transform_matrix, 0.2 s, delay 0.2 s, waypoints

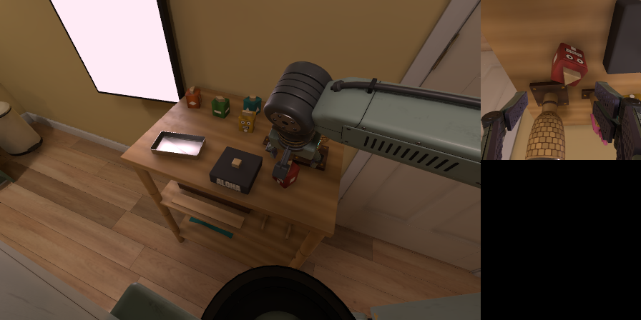R 586 55 134, 47 -3 -88, 6 100 -1, 82. Base. Camera 227 32 505, 60 27 -75, 42 -91 0
matrix: -0.882 0.062 0.467 0.586 0.052 0.998 -0.035 0.055 -0.468 -0.006 -0.884 0.134; gripper: 0.082
base: 0.000 0.000 0.000

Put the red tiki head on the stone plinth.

matrix: -0.804 0.417 0.423 0.581 0.369 0.909 -0.194 0.081 -0.466 0.000 -0.885 0.109
